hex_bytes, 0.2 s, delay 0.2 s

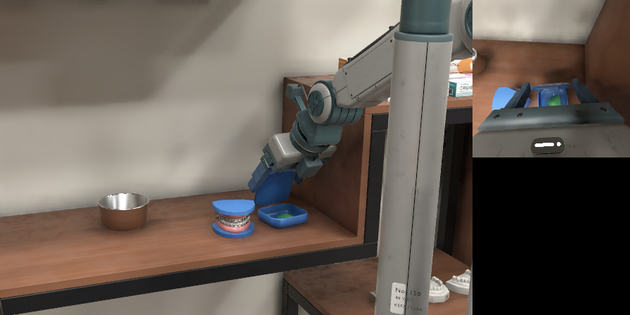R 78 384 1238, -35 74 57, 85 0 53, 86. Camera 455, 0 27 96, 100 -1 0

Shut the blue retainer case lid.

8CA7FC7C78007677FF940
